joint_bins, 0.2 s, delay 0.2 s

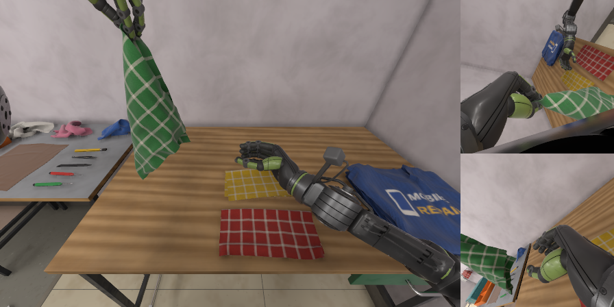R joints 43 47 -47 134 13 -40 139, 478 -32 1030, 26 96 -3, 97 -26 1, 35, tips 15 22 124, 21 72 126, 4 72 126, -12 72 121, -28 74 109. L joints 117 22 -36 40 95 -113 -67, 535 191 1281, 41 -15 -90, 17 98 -8, 0, tips 12 -45 123, 22 -48 125, 5 -53 128, -13 -47 122, -28 -49 109. Torso joints 311. Base. Head 0 36. Camera 125 0 1295, 80 0 -60, 0 -100 0

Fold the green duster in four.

128 128 128 128 128 128 128 92 128 128 128 128 128 128 128 128 128 128 128 128 128 128 128 128 128 128 128 128 128 128 0 128 128 128 128 128 128 128 128 128 128 128 128 128 128 128 128 128 128 128 128 128
